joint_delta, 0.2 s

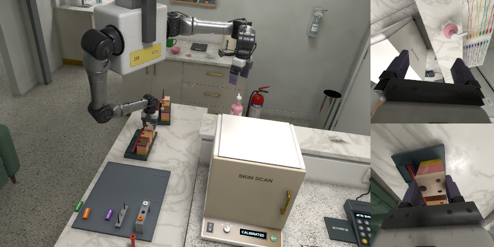R joints -12 0 -82 86 -12 -85 143, -1 117 100, -1 -1 -100, 87 49 -1, 54. L joints 87 47 -81 112 91 -97 65, 485 209 560, 0 0 -100, 0 100 0, 94. Torso joints 663. Base. Camera 1034 -961 1134, -48 68 -56, 78 62 7

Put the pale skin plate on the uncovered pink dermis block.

R500499500497499503501515 B500500500
